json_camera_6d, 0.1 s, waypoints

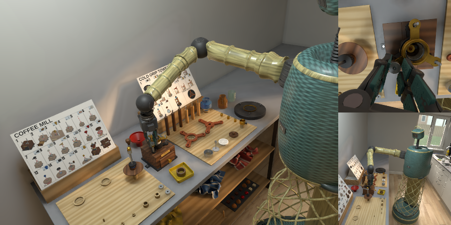R -90 150 1305, 11 84 53, 93 -27 24, 23. Base. Camera 968, -11 -85 -52
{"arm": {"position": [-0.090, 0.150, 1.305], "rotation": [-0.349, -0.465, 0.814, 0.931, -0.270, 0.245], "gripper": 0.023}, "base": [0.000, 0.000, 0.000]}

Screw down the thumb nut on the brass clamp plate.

{"arm": {"position": [-0.090, 0.150, 1.305], "rotation": [-0.354, -0.466, 0.811, 0.930, -0.270, 0.251], "gripper": 0.033}, "base": [0.000, 0.000, 0.000]}
